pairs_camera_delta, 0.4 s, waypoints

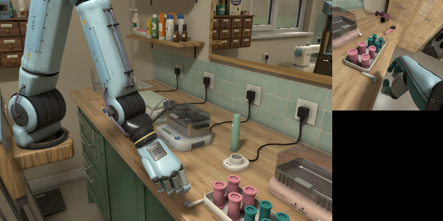R 30 192 684, 28 84 47, 50 29 -82, 13, tips 17 27 106, 18 67 108, 6 43 75, -10 40 67, -21 39 60. Camera 483, 0 -94 -34

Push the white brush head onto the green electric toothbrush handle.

position x=+1 y=+16 z=+6 rotation rx=+0.0 ry=+0.1 rz=-0.1 grip=+1 thumb thumb_x=+0 thumb_y=+0 thumb_z=+0 index index_x=+0 index_y=+0 index_z=+0 middle middle_x=+0 middle_y=+0 middle_z=+0 ring ring_x=+0 ring_y=+0 ring_z=+0 little little_x=+0 little_y=+0 little_z=+0
